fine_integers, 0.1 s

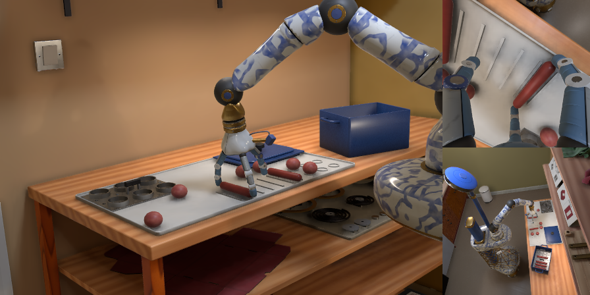R 521 252 35, 0 -18 -98, 1 98 -18, 133, tips 0 -75 148, 67 34 148, -66 34 148. Base. Camera -552 1283 505, 72 -64 -25, -67 -74 -4
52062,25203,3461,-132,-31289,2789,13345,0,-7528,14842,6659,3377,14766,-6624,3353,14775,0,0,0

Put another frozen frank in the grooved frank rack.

52216,23790,5947,-338,-31280,2784,11831,0,-7525,14842,5413,3133,15034,-5425,3116,15037,8,19,2
